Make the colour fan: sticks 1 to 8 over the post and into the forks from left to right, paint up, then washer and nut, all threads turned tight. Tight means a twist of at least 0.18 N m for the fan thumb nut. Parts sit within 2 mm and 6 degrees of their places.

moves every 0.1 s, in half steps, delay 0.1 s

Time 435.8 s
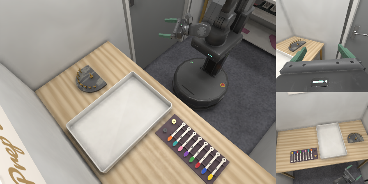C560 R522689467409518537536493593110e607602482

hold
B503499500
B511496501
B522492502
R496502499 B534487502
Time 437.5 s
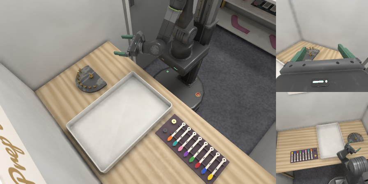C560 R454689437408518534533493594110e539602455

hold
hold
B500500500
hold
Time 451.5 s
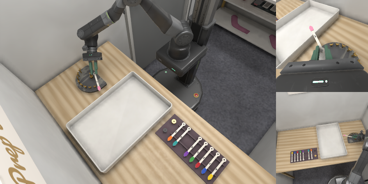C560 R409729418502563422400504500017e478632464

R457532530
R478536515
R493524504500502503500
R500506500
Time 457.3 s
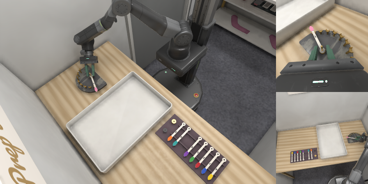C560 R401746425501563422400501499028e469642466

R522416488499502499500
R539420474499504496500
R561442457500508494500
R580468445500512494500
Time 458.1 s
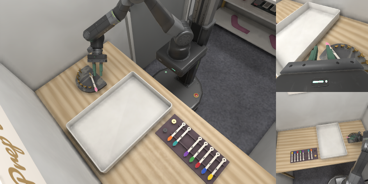C560 R425727408491563423402507516028e495618458

R590500441504522499500
R588498442504520502500
R588498442504518502500
R588498442506516503500
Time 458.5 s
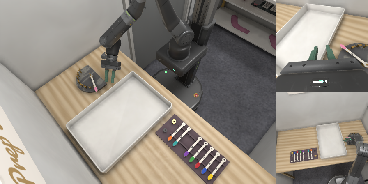C560 R443727395479565427406506532028e510611452

R587498441504516504500
R588498439503514506500
R588500442503512506500
R588500442505510506500
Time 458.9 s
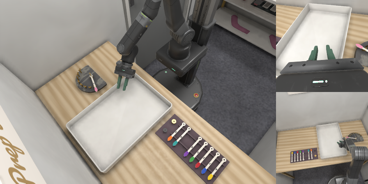C560 R462727382469566432410502543028e523607448

R588498442505506506500
R590498441505504506500
R588500442505504506500
R590500441504504507500
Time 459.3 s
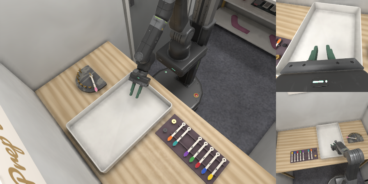C560 R481727369462568437412496548028e534605442

R590498441503504509500
R587498441500506511500
R587498441498508510500
R587498441498508510500
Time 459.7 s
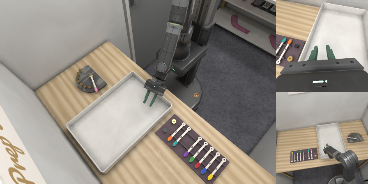C560 R500727356454565440415489552028e543606434

R585498442500510508500
R587498441501514507500
R587498443500516506500
R587500443497516506500
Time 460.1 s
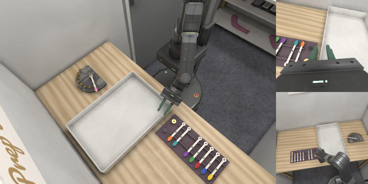C560 R519727343445563445421483560028e553610424

R585500442496518507500
R585498442494520505500
R584498443493522504500
R584498443491524503500
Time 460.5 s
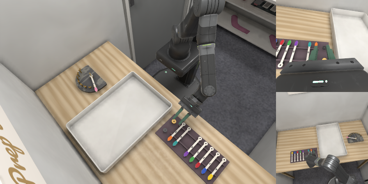C560 R537727330435558452432482571028e564618412

R584498443491526503500
R585500445492528500500
R585506445489528497500
R584512443487528495500
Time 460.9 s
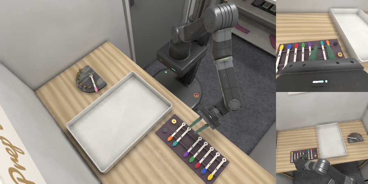C560 R556727317425555463448486584028e576629400

R584522443487526495500
R580532447488520493500
R565550458489512494500
R548560469490506495500
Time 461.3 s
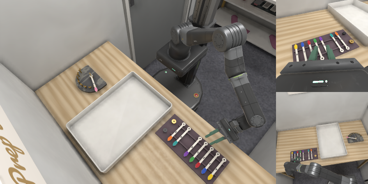C560 R574733305422556471463496593028e586646389

R526560481494504497500
R510548493
R501526501
R501506501
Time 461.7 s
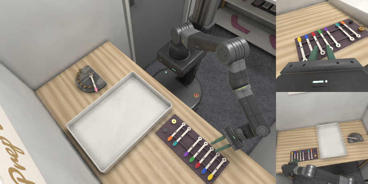C560 R579745302422556472466500594028e589654384

hold
R499500501
hold
hold
R497498503
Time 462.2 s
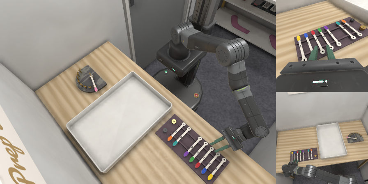C560 R579745301422556471465500594028e589654384

R496498504
hold
hold
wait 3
R497512503
